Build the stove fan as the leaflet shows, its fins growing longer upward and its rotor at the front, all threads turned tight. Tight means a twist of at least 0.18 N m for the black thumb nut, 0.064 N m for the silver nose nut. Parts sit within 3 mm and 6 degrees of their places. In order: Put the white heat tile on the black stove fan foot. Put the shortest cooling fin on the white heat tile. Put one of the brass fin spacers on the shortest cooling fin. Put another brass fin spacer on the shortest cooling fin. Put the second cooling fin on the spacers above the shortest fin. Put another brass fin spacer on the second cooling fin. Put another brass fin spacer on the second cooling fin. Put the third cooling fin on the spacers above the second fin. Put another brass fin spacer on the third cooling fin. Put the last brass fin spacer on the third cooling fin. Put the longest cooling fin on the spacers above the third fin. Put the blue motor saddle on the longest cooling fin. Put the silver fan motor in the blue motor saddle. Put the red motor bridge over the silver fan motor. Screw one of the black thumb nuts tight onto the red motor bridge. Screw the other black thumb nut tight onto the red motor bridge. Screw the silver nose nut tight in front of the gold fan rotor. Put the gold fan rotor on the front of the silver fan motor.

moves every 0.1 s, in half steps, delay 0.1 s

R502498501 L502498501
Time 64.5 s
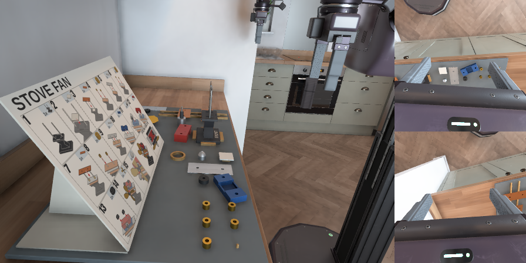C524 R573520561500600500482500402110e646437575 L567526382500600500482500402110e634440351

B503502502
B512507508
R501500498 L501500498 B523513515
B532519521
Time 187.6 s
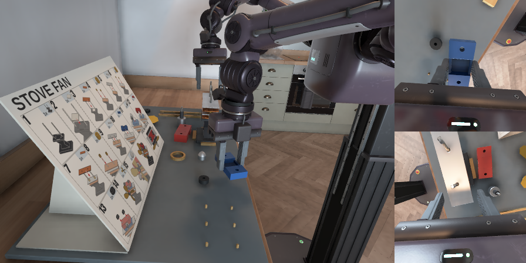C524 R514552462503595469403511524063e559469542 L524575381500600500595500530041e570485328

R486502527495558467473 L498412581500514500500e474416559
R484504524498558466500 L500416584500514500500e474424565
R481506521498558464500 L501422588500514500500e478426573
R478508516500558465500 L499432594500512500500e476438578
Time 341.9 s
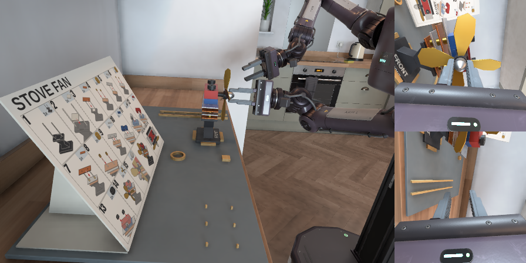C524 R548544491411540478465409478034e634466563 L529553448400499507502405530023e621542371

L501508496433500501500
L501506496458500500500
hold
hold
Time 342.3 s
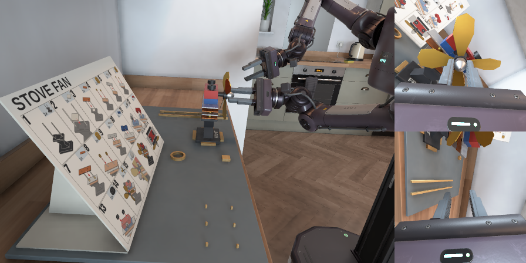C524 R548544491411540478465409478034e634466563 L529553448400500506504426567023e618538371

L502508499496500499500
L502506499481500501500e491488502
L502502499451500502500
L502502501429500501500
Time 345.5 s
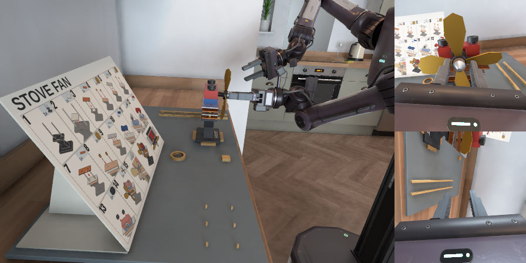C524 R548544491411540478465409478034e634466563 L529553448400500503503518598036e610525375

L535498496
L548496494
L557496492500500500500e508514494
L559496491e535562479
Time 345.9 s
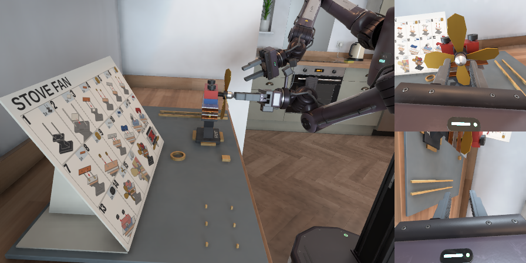C524 R548544491411540478465409478034e634466563 L535553447400500504503518598036e610525375

L554496487500500500500e557588471
L540494485e553574476
L524494490e533542489
L511498497e513518498
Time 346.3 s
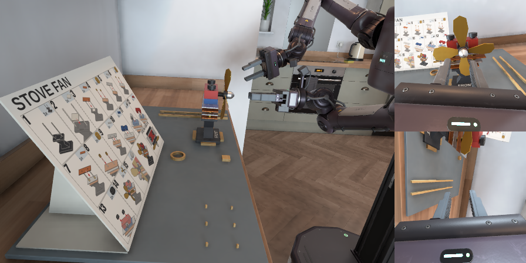C524 R548544491411540478465409478034e634466563 L546552445400501504504518598036e620539370

hold
hold
hold
hold
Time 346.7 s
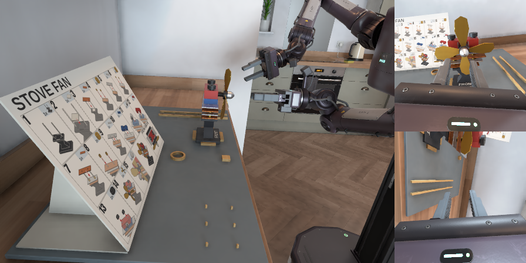C524 R548544491411540478465409478034e634466563 L547552444400500504504518598036e621541369

hold
hold
hold
hold
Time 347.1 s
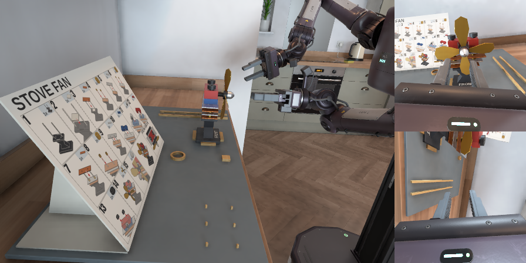C524 R548544491411540478465409478034e634466563 L547552444400500504504518598036e621541369

L502498499
hold
hold
hold
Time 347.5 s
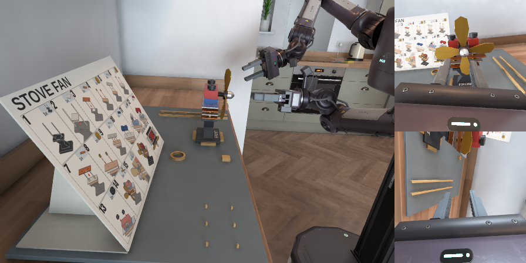C524 R548544491411540478465409478034e634466563 L547552444400500504504518598036e621541369

done
